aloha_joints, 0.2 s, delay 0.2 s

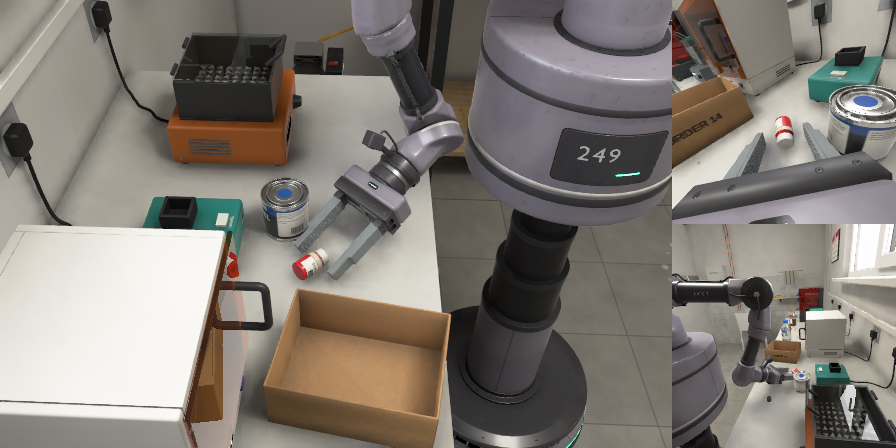R joints 79 86 119 3 -104 -161, 246 -407 19, 64 -64 -42, -71 -71 0, 64. Torso joints 323. Camera 914 -352 725, -72 -3 -69, -5 100 0
[1.371, 1.502, 2.074, 0.046, -1.819, -2.808, 0.58, 0.323]

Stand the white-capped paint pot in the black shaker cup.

[1.371, 1.502, 2.074, 0.046, -1.819, -2.808, 0.22, 0.323]
